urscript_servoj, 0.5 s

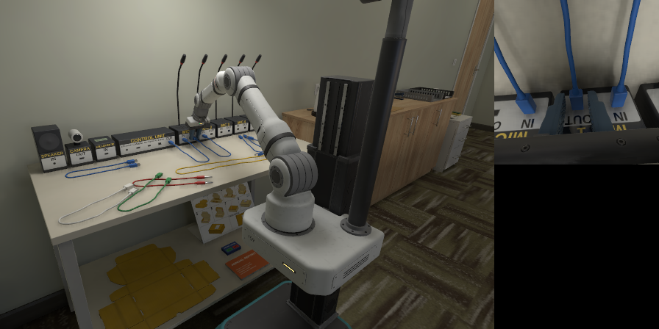R joints 100 52 64 7 39 -14, -59 -773 842, 0 -43 -90, 100 0 0, 28. Torso joints 385. Base. Camera 662 507 1301, -60 -70 -38, -77 63 3
servoj([1.7438, 0.9051, 1.1228, 0.1157, 0.6747, -0.2432])
rq_move(191)
set_torso([0.385])
set_base([0.000, 0.000, 0.0000])

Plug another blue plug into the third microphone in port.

servoj([1.7516, 0.7806, 1.2569, 0.1225, 0.6655, -0.2564])
